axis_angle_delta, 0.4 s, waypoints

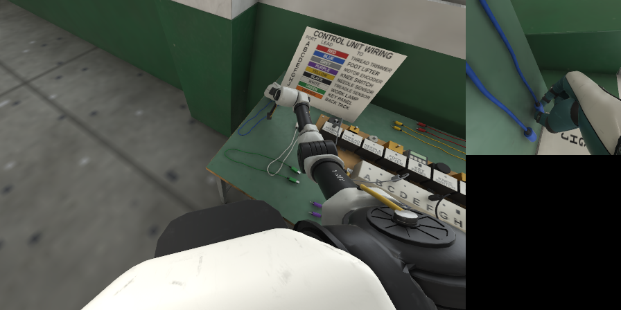R 709 -398 13, 38 -59 -72, 84 54 0, 0, tips 15 37 124, 15 60 126, 7 44 64, -10 42 57, -22 41 51. Base. Head -12 57. Camera 95 -19 614, 46 -11 -88, -21 -98 1

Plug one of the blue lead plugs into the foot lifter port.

position: -0.7 -1.3 3.7; rotation: 0.90 -0.02 -0.44 6.2; thumb: 0.0 0.7 -0.2; index: 0.1 -0.9 -0.3; middle: 0.0 0.1 -0.1; ring: -0.1 0.1 -0.1; little: 0.0 0.1 -0.1
base: 0.0 0.0 0.0
